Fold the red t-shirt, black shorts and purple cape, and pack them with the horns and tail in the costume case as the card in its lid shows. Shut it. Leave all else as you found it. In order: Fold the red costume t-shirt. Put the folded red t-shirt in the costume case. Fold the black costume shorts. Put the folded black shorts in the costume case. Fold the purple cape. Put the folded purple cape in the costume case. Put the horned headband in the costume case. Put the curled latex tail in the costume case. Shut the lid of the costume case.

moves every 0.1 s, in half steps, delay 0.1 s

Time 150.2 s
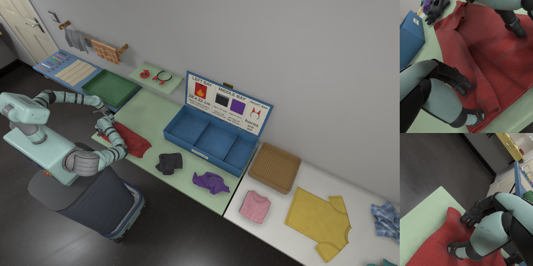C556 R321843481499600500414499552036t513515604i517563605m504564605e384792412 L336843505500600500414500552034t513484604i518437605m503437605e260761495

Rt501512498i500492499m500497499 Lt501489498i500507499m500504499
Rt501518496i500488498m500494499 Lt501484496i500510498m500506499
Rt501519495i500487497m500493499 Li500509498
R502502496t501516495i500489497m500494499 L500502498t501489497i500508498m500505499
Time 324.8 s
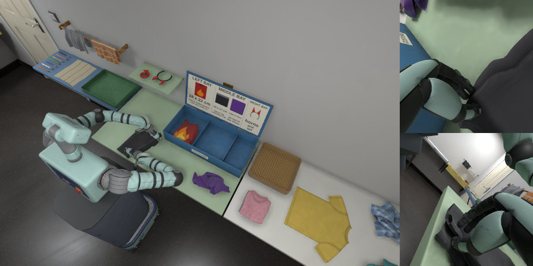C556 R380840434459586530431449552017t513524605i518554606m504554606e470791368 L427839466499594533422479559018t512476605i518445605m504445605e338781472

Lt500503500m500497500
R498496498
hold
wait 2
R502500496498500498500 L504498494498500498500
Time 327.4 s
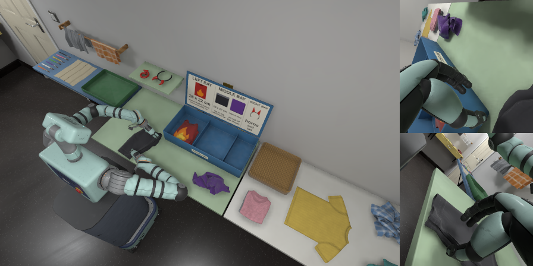C556 R396824420477593529442463573041t512513604i518566606m503566606e475787342 L425817458513596523420496560041t513487605i518434605m503434606e331775478

R511496485t500499500e399594432 L447430510496500496500t500501500
R502498494e461530479 L457446511t500501500
Re492508497 L481480507
R500500502500502500500
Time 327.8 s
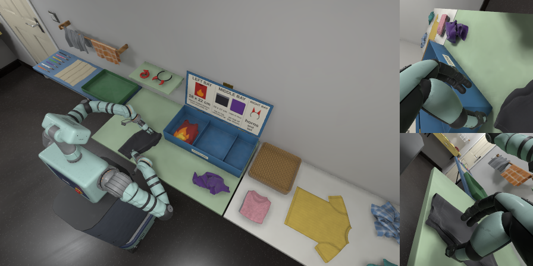C556 R398823417478593529444464575043t512512605i518567606m503567606e455809326 L416806460516596522420499560043t513488605i518433605m503433606e322769482

R500498500
hold
hold
hold
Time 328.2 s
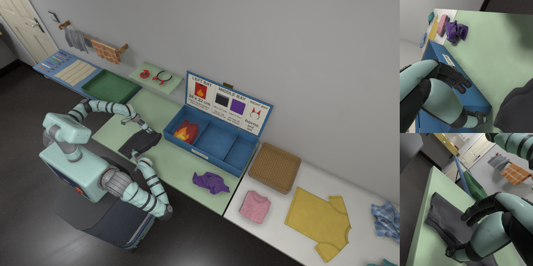C556 R399823418478593529445464575043t512511605i518567606m503567606e455809326 L417806460515597521420499560043t513488605i518433605m503433606e322769482

hold
R496498500e494506502 L496498500
Re492508501
hold
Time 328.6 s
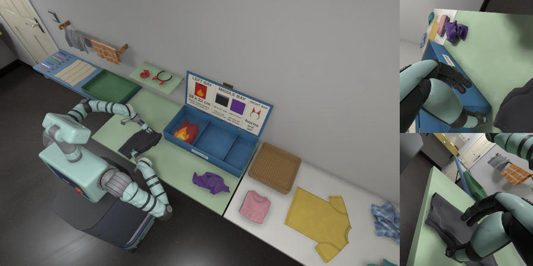C556 R398823418478593529445464575043t512511605i518567606m503567606e454810326 L416806460515597521420499560043t513488605i518433605m503433606e322769482

hold
B499498500
B493492500
B484482500
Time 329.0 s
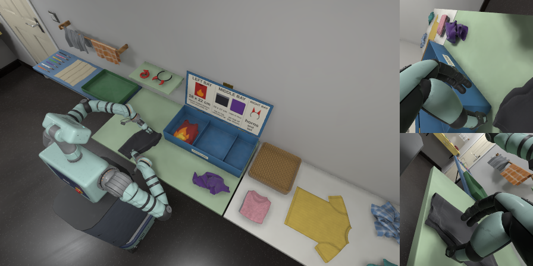C556 R398823417478593529445464575043t512511605i518567606m503567606e454810326 L416806460515597521420499560043t513488605i518433605m503433606e322769482

B476473500
B469465500
B463458500
B460455500
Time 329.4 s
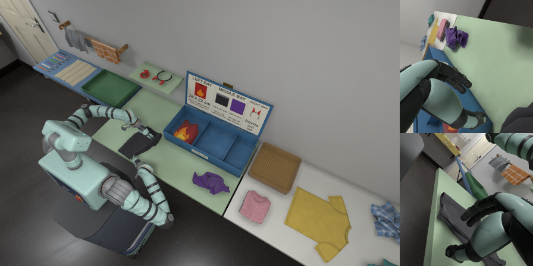C556 R403823400478593529445464575043t512511605i518567606m503567606e460810305 L421806443515597521420499560043t513488605i518433605m503433606e328769461

B460456500
B463458500
B467462500
B473469499
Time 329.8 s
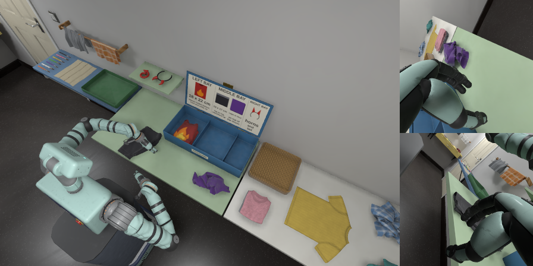C556 R411823377478593529445463575043t512511605i518567606m503567606e466810286 L429806420515597522420499560043t513488605i518433605m503433606e334769443

B481479499
B490489500
hold
hold
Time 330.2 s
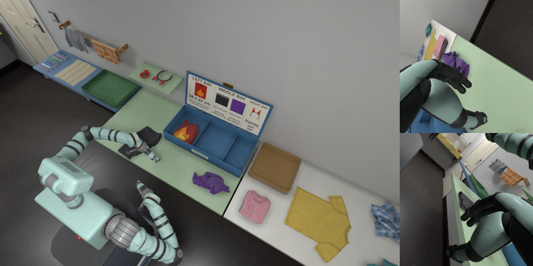C556 R415823364478593530445463575043t512511605i518567606m503567606e470810274 L433806406515596522420499560043t513488605i518433605m503433606e338769430

hold
hold
R501496492
hold
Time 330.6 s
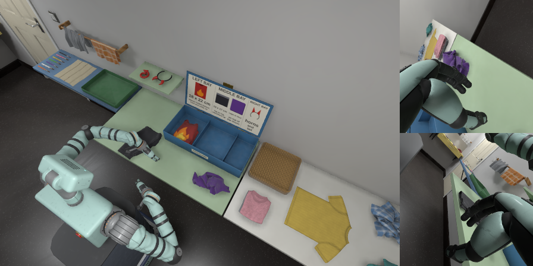C556 R415824366478593529445464575043t512511605i518567606m503567606e470810274 L432806408515597521420499560043t513488605i518433605m503433606e338769430

hold
hold
R504496506500502500500i500501500 L485498507498494498500t500501500i500499500m500499500
R509494509 L473498512494486496500
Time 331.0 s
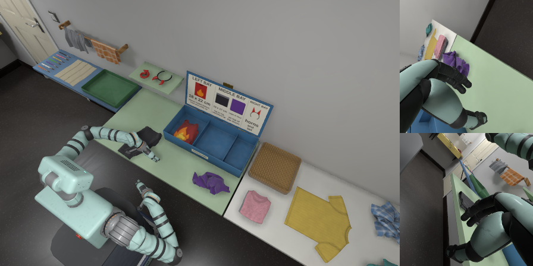C556 R415823365478593529445464575043t512511605i518567606m503567606e470810274 L433806408515597521420499560043t513488605i518433605m503433606e338769430

R515492513500504500500 L461498517493478491500i500499500
R523490518500506500500 L452496522491472489500t500502500i500498500m500499500
R525486520502508500500 L448498526489470489500m500499500
R525484520502508500500 L448500524491468489500m500498500
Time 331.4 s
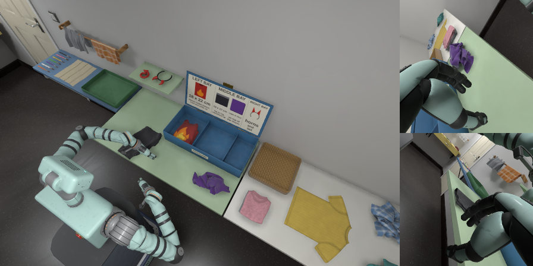C556 R419822369479593530447463577043t512511604i518568606m503567606e473809276 L425806412517597518412507547045t512489605i518432605m503432606e327771431

R525484518500508498500 L448500522491468489500
R525482516500508498500 L450500520493470487500t500501500i500499500
R525482516500508500500 L450502520493470487500
R525480516502508500500 L452502518493468487500t500502500i500498500m500499500
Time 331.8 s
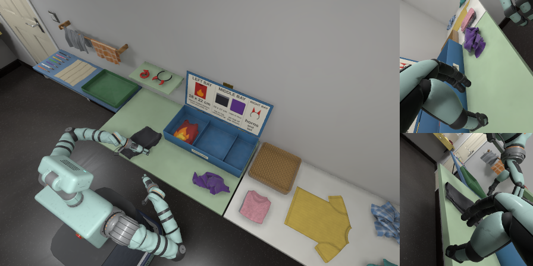C556 R425819373481593531452463580043t512511604i518568606m503567606e475807278 L414806417522596516404518524048t512491605i518431605m503430605e311774429

R525480514502508500500 L454502519495468486500i500499500
R525478514500508500500 L455502517495468486500i500499500m500498500
R525478514500510500500e507496513 L455504517495468486500i500499500
R525478514500510500500e505496510 L457504515497470486500t500501500
